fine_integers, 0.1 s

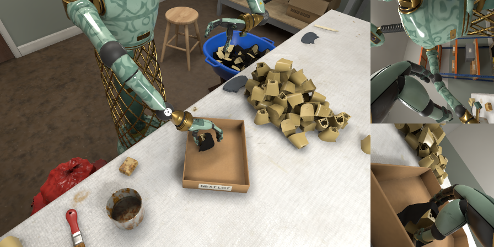R 544 -67 36, 31 9 -95, 55 80 26, 58, tips 13 4 105, 18 75 105, 3 75 106. L 366 143 249, 18 -86 -48, 68 46 -57, 69, tips 12 2 104, 18 -80 106, 3 -80 105. Camera 852 -473 716, -47 45 -76, 69 72 0
54368,-6667,3642,8843,27208,2688,5822,1274,371,10462,1822,7455,10548,309,7452,10561,36629,14260,24946,7579,22074,-11835,6874,1231,155,10450,1778,-7976,10564,343,-7980,10530

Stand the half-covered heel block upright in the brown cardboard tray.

54348,-6736,6065,8844,27206,2692,6607,1274,-29,10462,1822,7855,10548,309,7852,10561,36659,14252,24932,7579,22075,-11834,6872,1239,144,10453,1773,-7998,10561,348,-8001,10531
